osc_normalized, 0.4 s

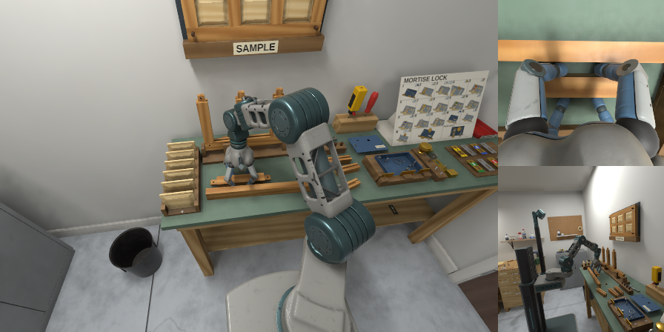R 552 104 -26, -16 1 -99, 72 68 -11, 70, tips 0 -44 157, 45 0 157, 0 45 157, -44 0 158. Base. Head -9 49. Camera 18 152 656, 65 -10 -75, -15 -99 0

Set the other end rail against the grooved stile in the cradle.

[0.000, 0.000, 0.000, 0.000, 0.000, 0.000, 0.25, 0.000, 0.023, 0.001, -0.041, 0.000, 0.000, 0.000, -0.042, -0.005, 0.045, 0.000, 0.000, 0.000, 0.000, 0.000, 0.000, 0.000]
